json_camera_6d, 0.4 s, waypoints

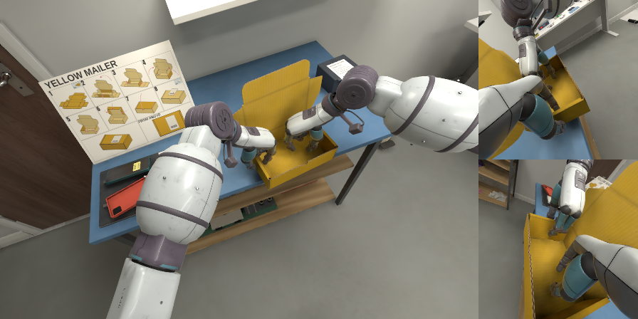R 200 -40 743, 15 55 82, -97 -7 23, 15, tips 21 33 153, 23 83 155, 9 54 93. L 58 11 705, 6 57 82, -88 41 -23, 10, tips 21 -38 153, 23 -83 155, 9 -54 92. Base. Camera 1426, -12 -54 -83
{"right": {"position": [0.200, -0.040, 0.743], "rotation": [-0.182, 0.831, -0.525, -0.971, -0.068, 0.229], "gripper": 0.015, "thumb": [0.021, 0.033, 0.153], "index": [0.023, 0.083, 0.155], "middle": [0.009, 0.054, 0.093]}, "left": {"position": [0.058, 0.011, 0.705], "rotation": [0.464, 0.710, -0.529, -0.884, 0.409, -0.226], "gripper": 0.010, "thumb": [0.021, -0.038, 0.153], "index": [0.023, -0.083, 0.155], "middle": [0.009, -0.054, 0.092]}, "base": [0.000, 0.000, 0.000]}

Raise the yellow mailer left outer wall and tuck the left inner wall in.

{"right": {"position": [0.207, -0.028, 0.757], "rotation": [-0.174, 0.830, -0.530, -0.965, -0.038, 0.258], "gripper": 0.016, "thumb": [0.022, 0.034, 0.153], "index": [0.023, 0.083, 0.156], "middle": [0.009, 0.054, 0.093]}, "left": {"position": [0.054, 0.011, 0.706], "rotation": [0.463, 0.710, -0.531, -0.880, 0.441, -0.176], "gripper": 0.005, "thumb": [0.021, -0.045, 0.153], "index": [0.023, -0.085, 0.155], "middle": [0.009, -0.054, 0.093]}, "base": [0.000, 0.000, 0.000]}
